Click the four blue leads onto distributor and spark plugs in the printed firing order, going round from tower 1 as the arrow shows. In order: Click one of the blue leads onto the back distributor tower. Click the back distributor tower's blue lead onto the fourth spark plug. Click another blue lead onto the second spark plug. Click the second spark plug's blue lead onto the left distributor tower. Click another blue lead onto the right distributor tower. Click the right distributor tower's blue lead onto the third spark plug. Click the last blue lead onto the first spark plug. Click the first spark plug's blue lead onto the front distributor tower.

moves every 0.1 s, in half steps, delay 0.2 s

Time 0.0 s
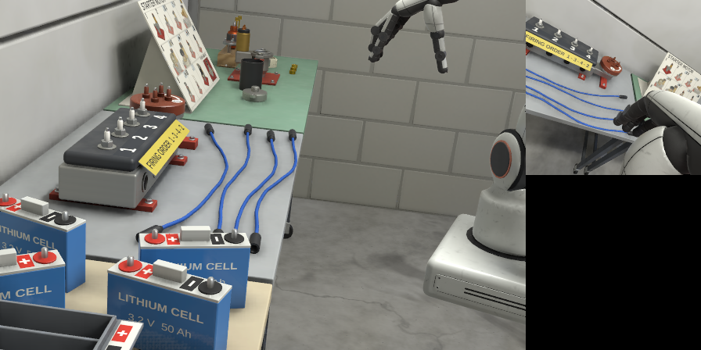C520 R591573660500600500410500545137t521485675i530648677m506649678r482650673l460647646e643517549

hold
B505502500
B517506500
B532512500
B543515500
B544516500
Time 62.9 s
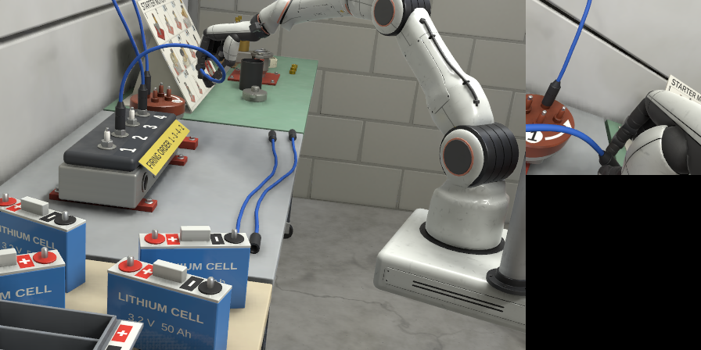C520 R470608734468595506418469548006t521547677i522585679m510564589r486561579l469560572e577543633

R495478494474518518500t503519494i503480493
R494480492471518518500t502518495i502482494
R492480493472518517500
R491480492472518517500
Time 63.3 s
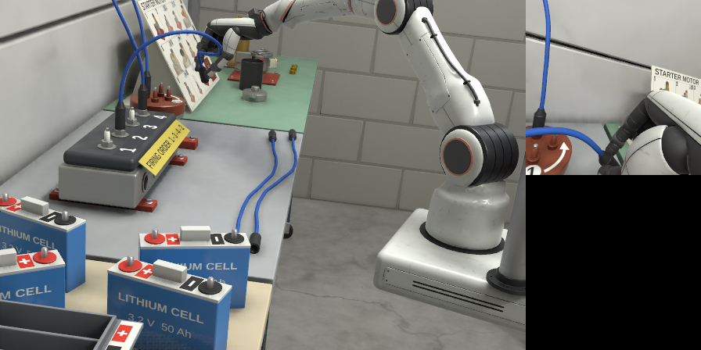C520 R468603732455589492430471566006t521547677i523585679m510564589r486561579l469560572e578543633

R490480487471518518500
R489480486471518518500t503520493i503480493
R485482484472516517500t503518494i503482494
R481486479472516517500
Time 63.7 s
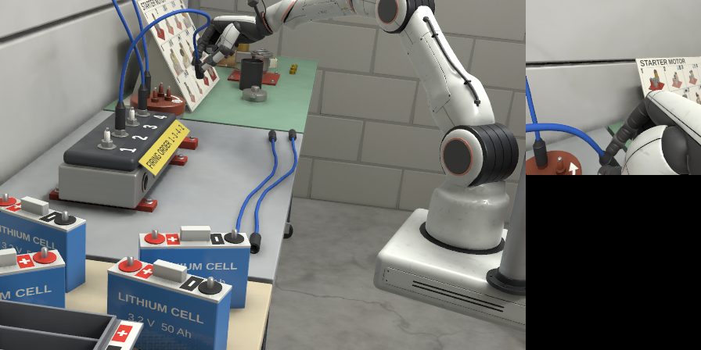C520 R465599730442579480444479580006t521547677i522585679m510564589r486561579l469560572e579542633

R477490475472518517500
R474494467472518520500
R467502455474518518500
R461512444477518516500
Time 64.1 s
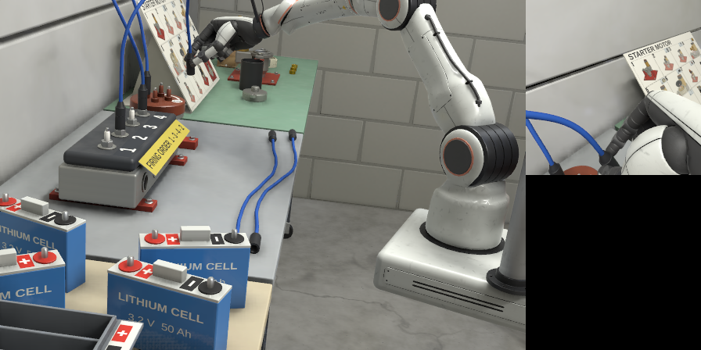C520 R460596725430566473457491590006t521547676i522585679m510564589r486561579l469560572e579540631

R461518444486514511500t502520494i503480493
R468520454494506505500t502518495i503482494
R482514471
hold
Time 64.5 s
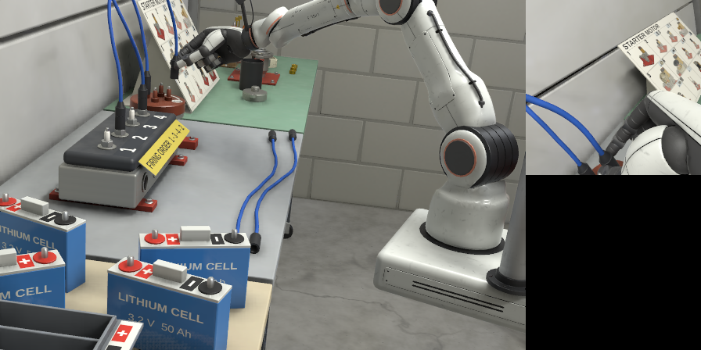C520 R451598715420554473468500595006t521547676i522585679m510564589r486561579l469560572e577536625

R504498499500500500500
hold
R502498499
hold
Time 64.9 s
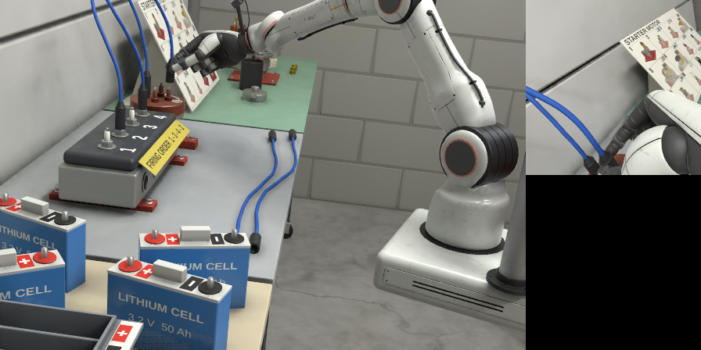C520 R450600713420554473468500595006t521547677i522585679m510564589r486561579l469560572e576536623

hold
hold
hold
R490498485497500500500
R479498471496500498500
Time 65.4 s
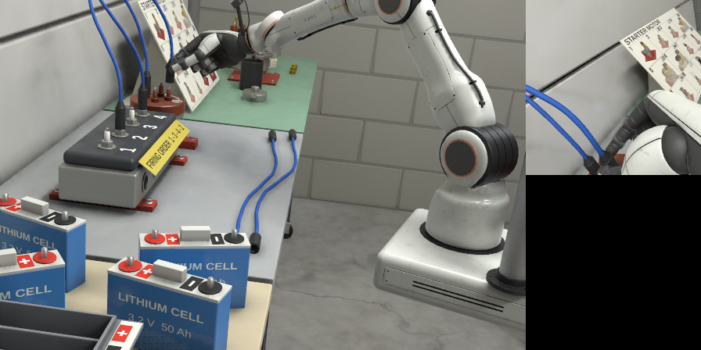C520 R450600713420554473468500595006t521547677i522585679m510564589r486561579l469560572e576536624

R474498464495500497500t503520494i503480493
R477498465493500495500t503518494i503482494
R477498467493500495500t502520494i503480494
R477498467496500495500t503524492i504477491
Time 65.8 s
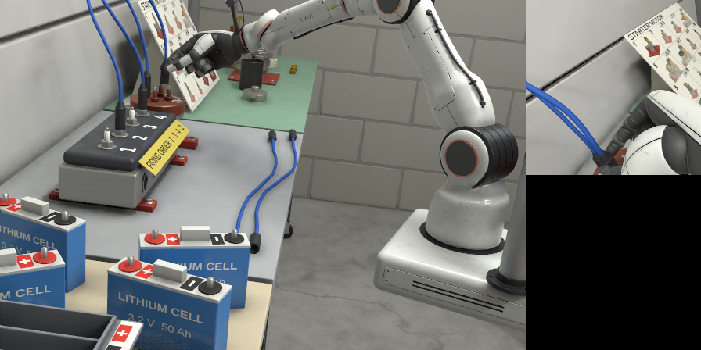C520 R446600708421554471468504595006t521547677i522585679m510564589r486561579l469560572e575536622

R487502480t503527491i505473490
R497504490t503525491
R502510499t502518495i502481494m500500499r500501499l500500499
R503516500i501482494r500500499
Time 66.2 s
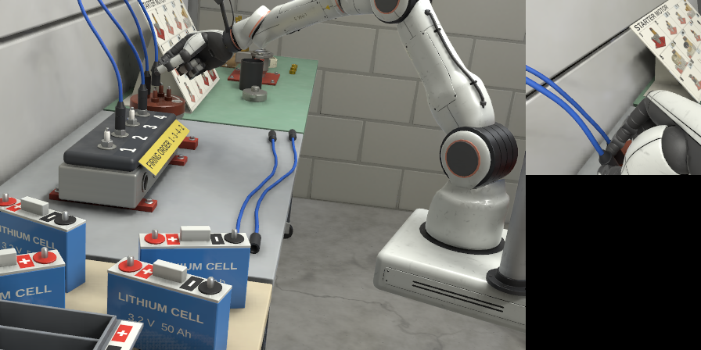C520 R441600702423555470468508595006t522548676i523585679m510564589r486561579l469560572e573535620

R502520499498500501500t502517495l501500500
R503518500
R502510499
hold
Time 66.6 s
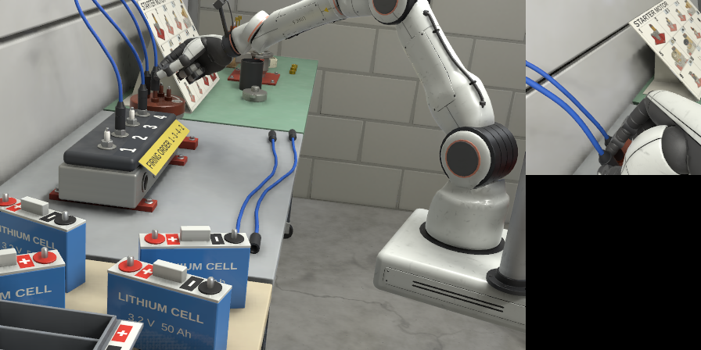C520 R441603702423556469468508594006t522548677i523585679m510564588r486562578l468560571e572536620

hold
hold
R503504498
R503516498503500500500
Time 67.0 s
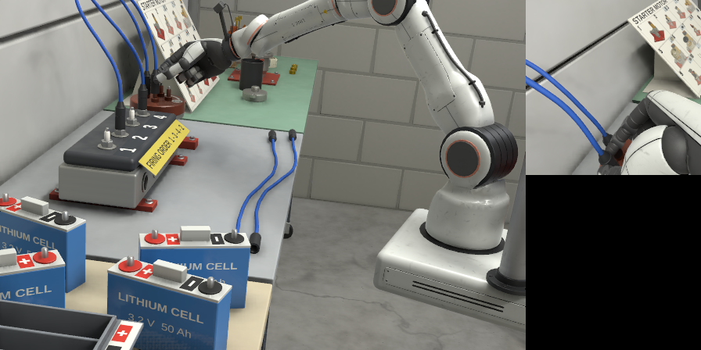C520 R441605702422555469468508594006t522547677i523585679m510564588r486561578l469560572e572537621

R502526496
R502534493504500502500t501521493i502478492m500500501r499500501
R502532493506500501500t502525491i503474490
R502536493506500501500t501528490i504471489
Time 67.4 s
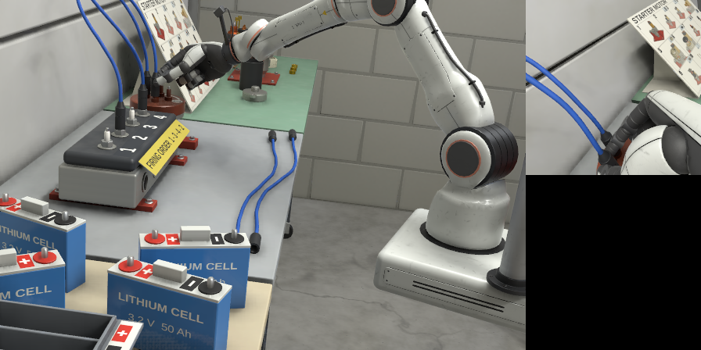C520 R441608702422555470468506595006t523548677i524585679m510564588r486561579l469560572e572537621

R501540492504500499500t501531488i506467486
R501540492t501534487i506464484
R502540493t501536485i507462483
R502542493
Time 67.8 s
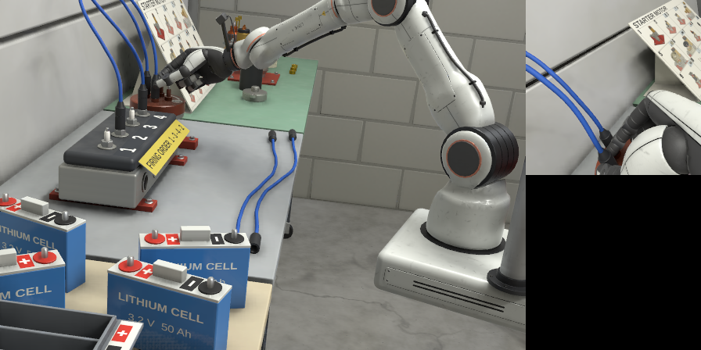C520 R442609702420554473468501595005t524548676i522585679m510564589r485561579l469560572e572537621

hold
R499540493
hold
hold
R498532494
